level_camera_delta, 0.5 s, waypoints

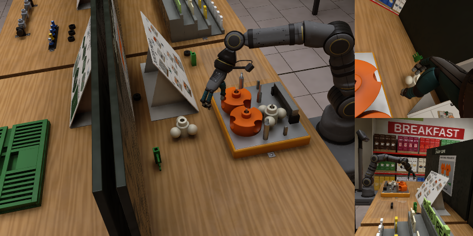R 68 800 954, 1 100 1, -77 2 -64, 52, tips 13 7 104, 17 72 105, 3 72 105. Base. Camera 949, -5 67 74, 100 8 0

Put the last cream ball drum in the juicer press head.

R381550502499531501499t500500500m500500500 B500500500
